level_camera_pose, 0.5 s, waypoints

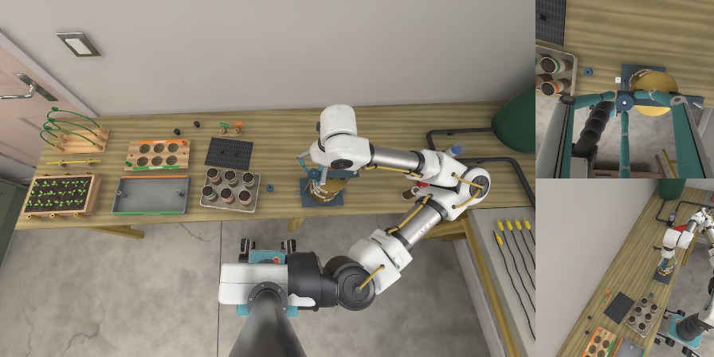R 161 728 301, 0 100 0, 92 0 -40, 43, tips 0 -27 199, 24 14 200, -24 14 200. Base. Camera 963, 0 93 36, 100 0 0
R540682325500600500592500460043t500500500i500500500m500500500 B500500500

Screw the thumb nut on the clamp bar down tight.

R540682325500600500591500458032t500505500i495497500m505497500
